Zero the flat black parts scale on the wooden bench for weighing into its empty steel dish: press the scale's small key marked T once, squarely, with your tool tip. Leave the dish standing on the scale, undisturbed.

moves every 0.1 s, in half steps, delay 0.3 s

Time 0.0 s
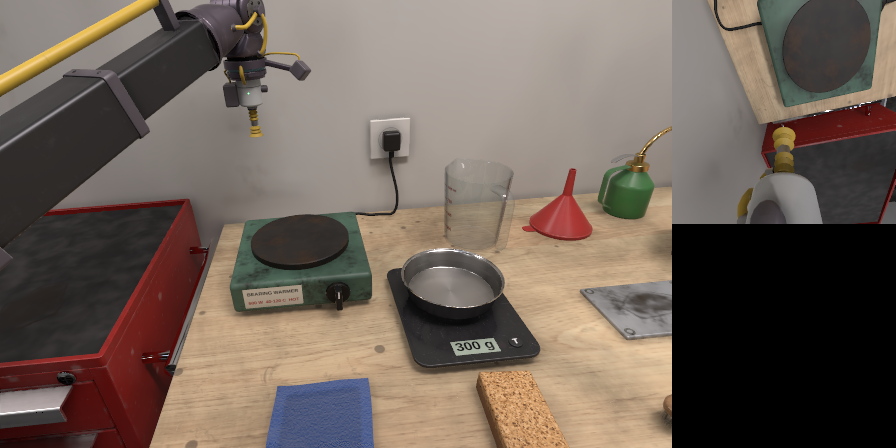C529 R463552429500600500507500400040e451512409

hold
R513500489
R533500474
R554500455
R571502441
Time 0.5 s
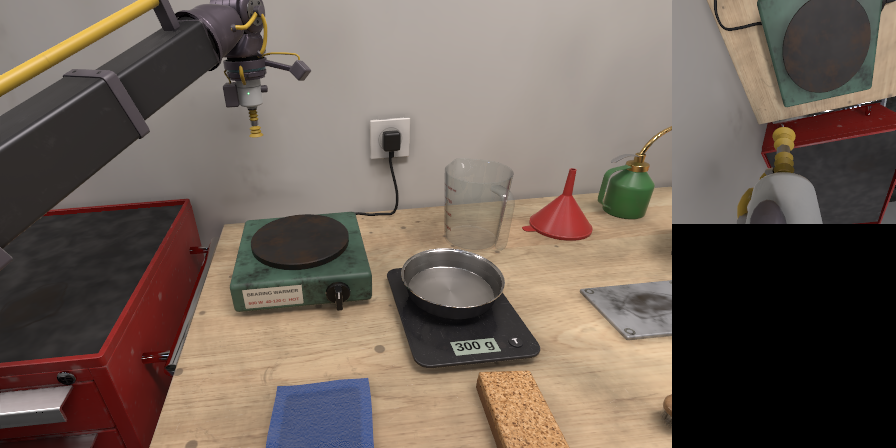C529 R463552429500600500507500400040e451512409

R579504434
R581506434
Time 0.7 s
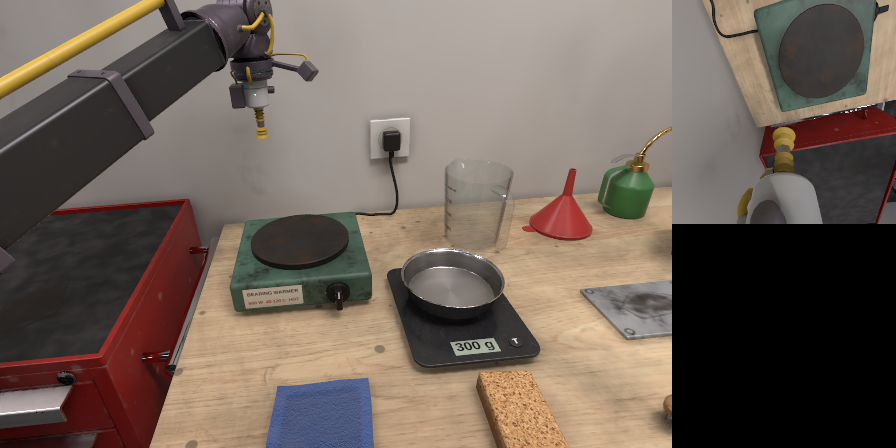C529 R467552426500600500507500400040e454512406

R582510433
R582510433
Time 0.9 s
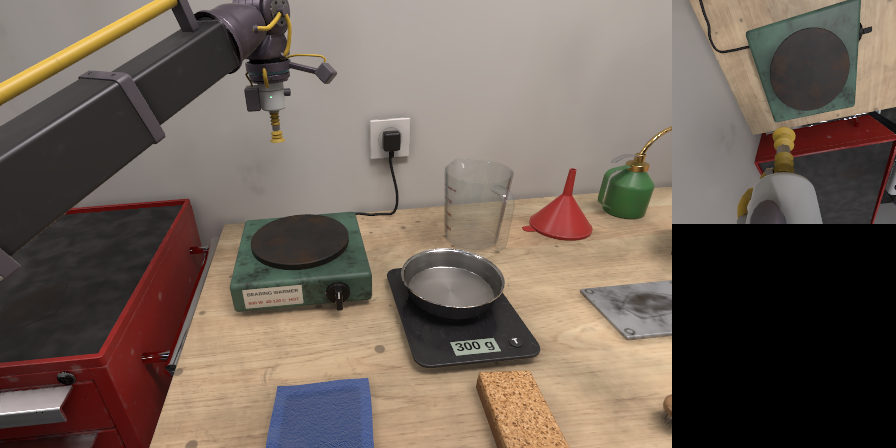C529 R475553419500600500507500400040e460512401

R581512434
R581514434
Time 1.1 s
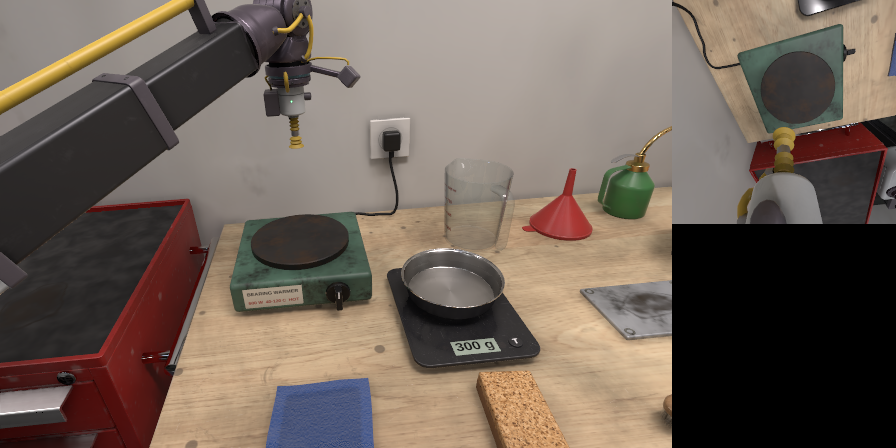C529 R484553411500600500507500400040e468513394

R579516434
R579518434
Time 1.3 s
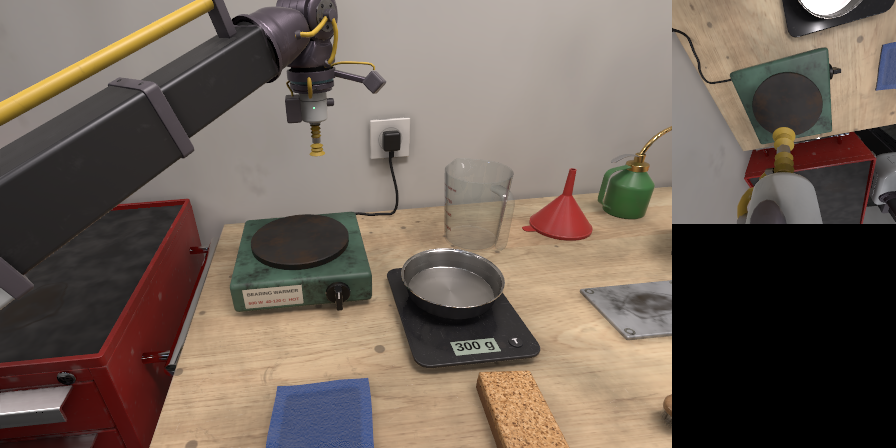C529 R493554404500600500507500400040e475514388

R581520434
R579520436
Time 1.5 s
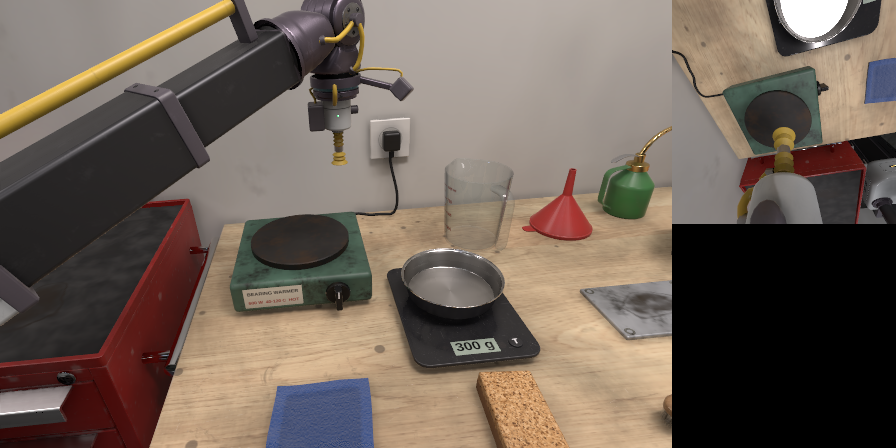C529 R501556397500600500507500400040e482515382

R579522436
R577526437
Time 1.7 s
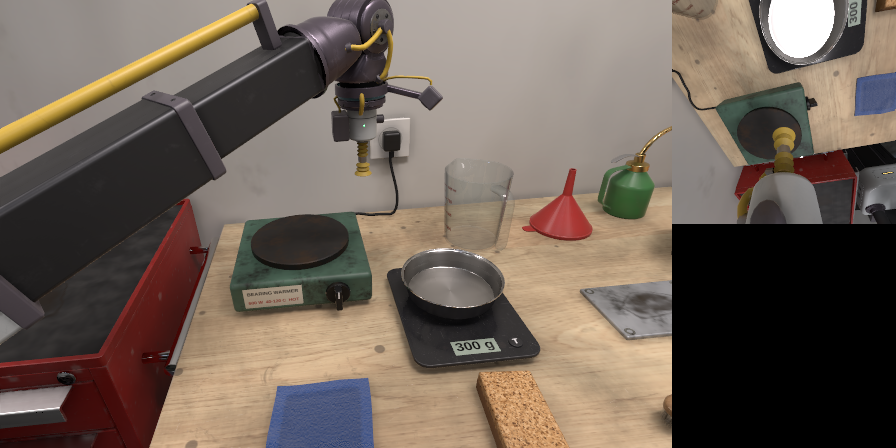C529 R509558390500600500507500400040e490517375

R577532435
R577534435
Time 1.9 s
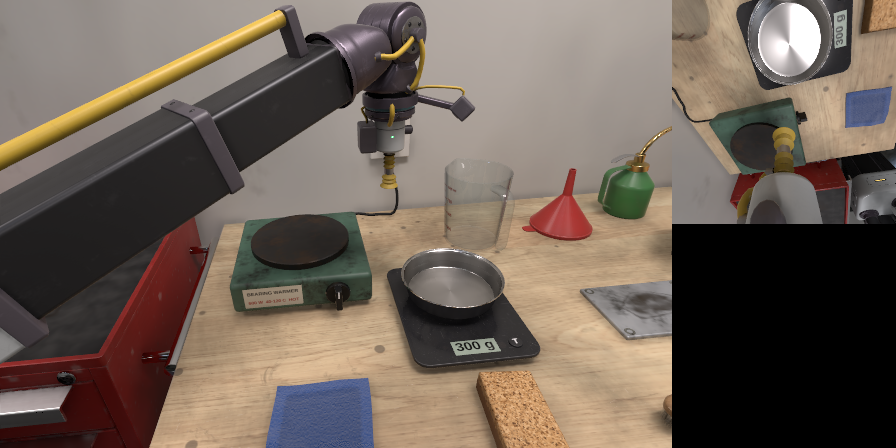C529 R518560383500600500507500400040e497519369

R576536437
R576540439
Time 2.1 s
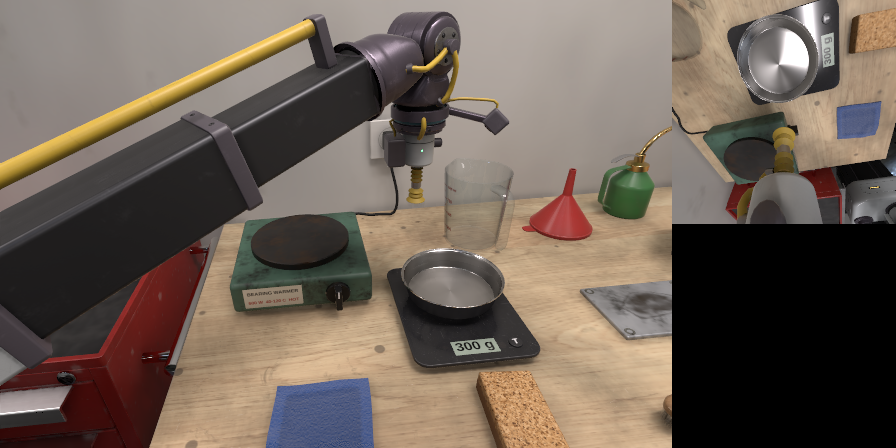C529 R526563376500600500507500400040e505521363

R572548441
R569554444
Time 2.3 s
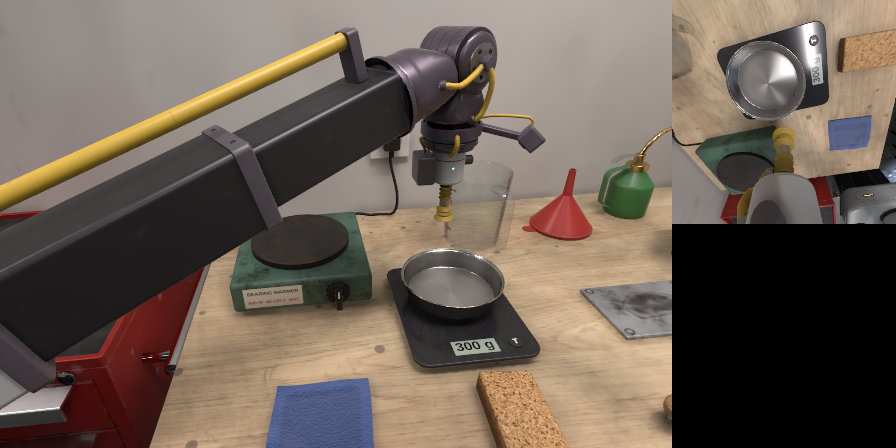C529 R534567368500600500507500400040e512524357

R559560452
R549566459
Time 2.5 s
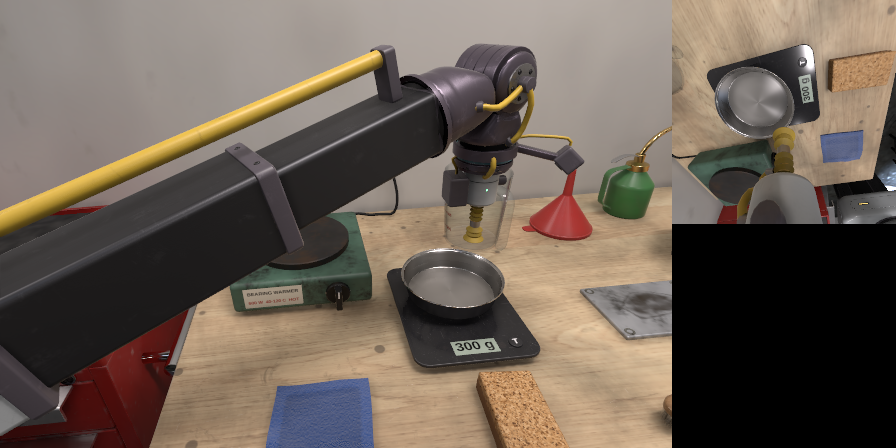C529 R542572362500600500507500400040e519528351

R532564472
R518552485
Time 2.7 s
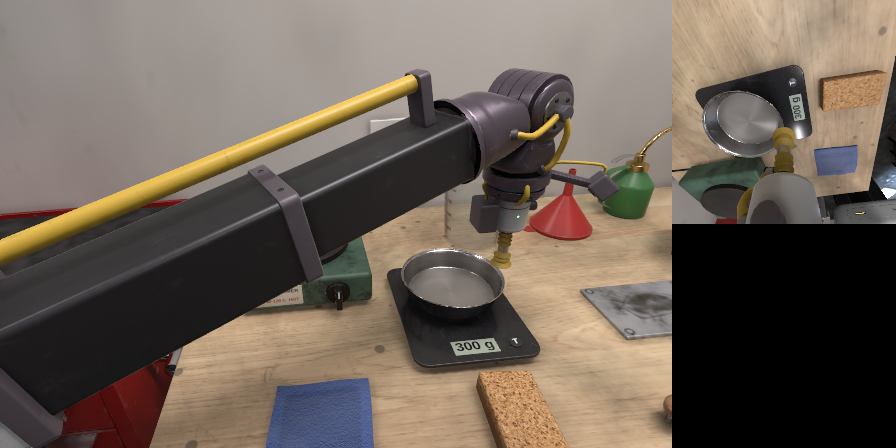C529 R549578356500600500507500400040e526533346

R506534494
hold
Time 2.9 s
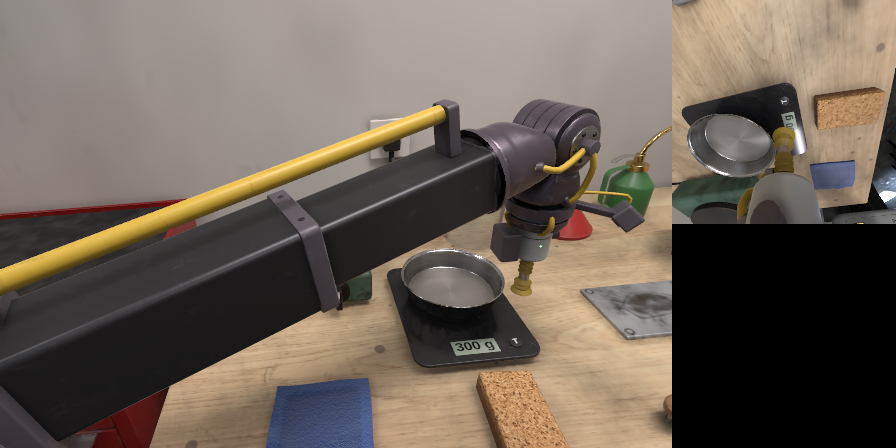C529 R554585352500600500507500400040e531539342

hold
R500500500
